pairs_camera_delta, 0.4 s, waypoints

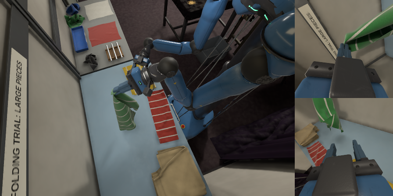R -75 -152 916, -38 92 1, -90 -38 21, 55. L -123 -30 567, -90 37 24, 44 75 50, 2. Base. Camera 1826, -4 -41 -91

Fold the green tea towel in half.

L: position x=+0 y=+0 z=+0 rotation rx=+0.0 ry=+0.0 rz=+0.0 grip=-1 | base forward=+0 left=+0 turn_left=+0.0
